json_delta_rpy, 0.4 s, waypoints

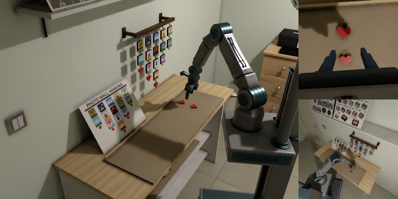R 367 -439 98, 12 -24 -96, -44 -88 16, 59. Base. Camera 388 1290 1061, 13 -85 -50, -99 -14 -1

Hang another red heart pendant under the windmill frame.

{"arm": {"position": {"x": -37.2, "y": 15.4, "z": -50.2}, "rotation": {"roll": 14.2, "pitch": 7.1, "yaw": 2.7}}}
